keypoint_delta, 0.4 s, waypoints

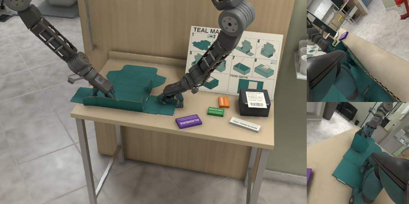R 66 1009 1346, -8 100 2, -97 -8 23, 27, tips 17 17 107, 16 75 107, 6 43 74, -10 40 66. L -225 993 1373, 9 98 19, -91 0 42, 68, tips 16 11 122, 16 -102 125, 6 -44 74, -10 -40 66. Base. Camera 1807, -1 59 81, 100 1 0

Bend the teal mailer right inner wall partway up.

R508496496458501511469488508t499501500i500500500m500500500r500500500 L499514500506496498478501511t502497501i505510503r500501500 B500500500
